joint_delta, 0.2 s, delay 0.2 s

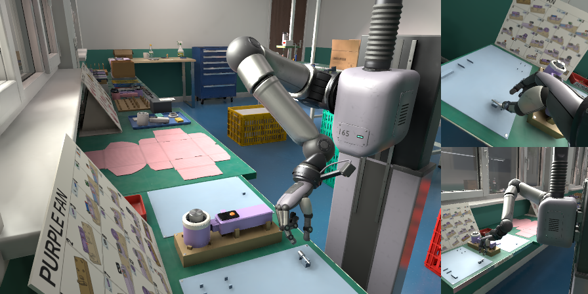R joints 116 14 49 130 39 64 -15, 414 69 54, 14 44 -89, 95 -32 0, 10, tips 12 23 105, 13 55 105, 5 36 62, -8 34 55. Torso joints 663. Base. Camera 878 379 448, -59 -73 -35, -78 63 1

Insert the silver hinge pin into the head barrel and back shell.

R468485483490454503519501t500500499i500500500m500500500r500500500 B500500500
